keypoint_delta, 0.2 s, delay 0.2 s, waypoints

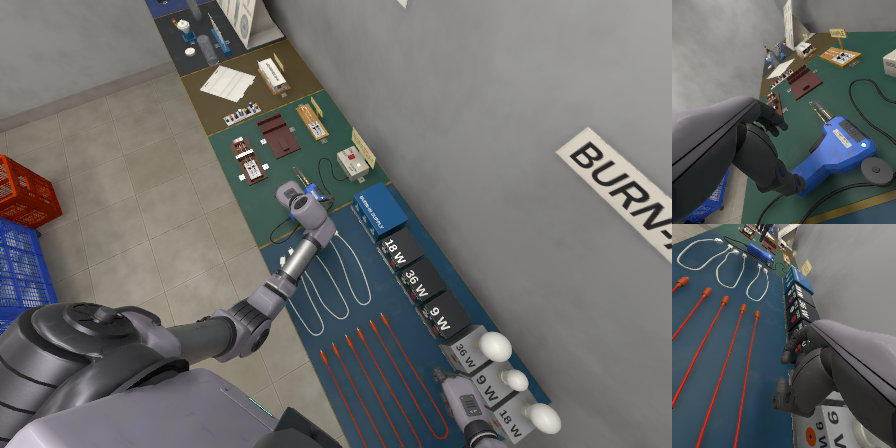R 278 792 -156, 0 100 5, -14 -5 99, 10, tips 15 29 109, 22 64 110, 5 44 74, -11 40 66, -27 38 59. L -137 788 395, -10 98 15, 56 18 -81, 72, tips 15 -4 124, 24 -90 125, 5 -90 125, -15 -90 122, -37 -91 109. Base. Camera 885, 0 93 36, 100 0 0

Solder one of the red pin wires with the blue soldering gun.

R500501499502499496500499505t500500500i500500500m500500499r500500498l500500500 L504500502502501496498499504t500500500i500500500m500500500r500500500l500501500 B500500500
